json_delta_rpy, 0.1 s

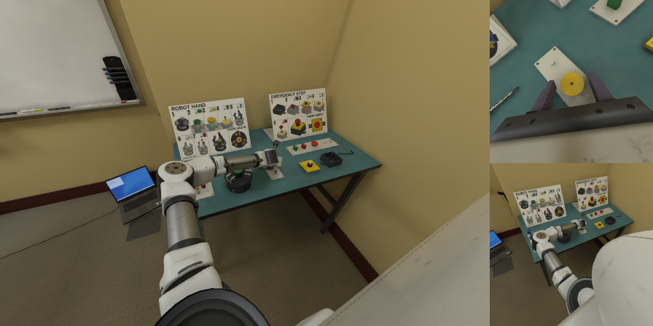R 787 -449 882, 56 -46 -70, -63 -78 0, 62. Base. Head -26 41. Camera 246 -37 1452, 68 -33 -65, -44 -90 0

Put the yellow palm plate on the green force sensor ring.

{"arm": {"position": {"x": 0.3, "y": -0.4, "z": -2.0}}}
